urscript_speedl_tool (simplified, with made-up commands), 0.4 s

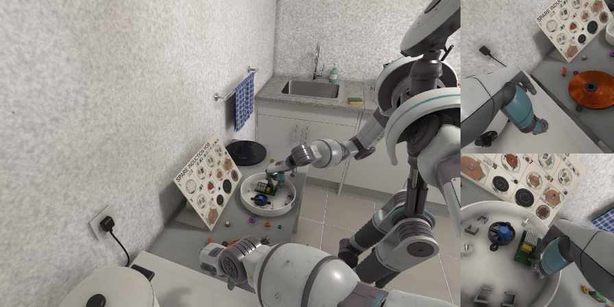R 196 876 995, 2 100 7, -85 -2 53, 1, tips 21 42 153, 24 72 154, 9 54 90. L -67 747 433, -1 100 0, 77 1 -63, 50, tips 21 -10 153, 21 -106 155, 8 -54 93. Base. Camera 1702, -2 56 83, 100 4 0

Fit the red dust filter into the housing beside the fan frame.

right: speedl(in_tool([-0.007, 0.001, -0.093, 0.00, 0.00, 0.00]), a=5)
right: rq_move(251)
right: set_thumb([0.000, 0.000, 0.000])
right: set_index([0.001, 0.002, 0.002])
right: set_middle([0.000, 0.000, 0.000])
left: speedl(in_tool([0.000, 0.000, 0.000, 0.00, 0.00, 0.00]), a=5)
left: rq_move(149)
left: set_thumb([0.000, 0.000, 0.000])
left: set_index([0.000, 0.000, 0.000])
left: set_middle([0.000, 0.000, 0.000])
set_base([0.000, 0.000, 0.000])
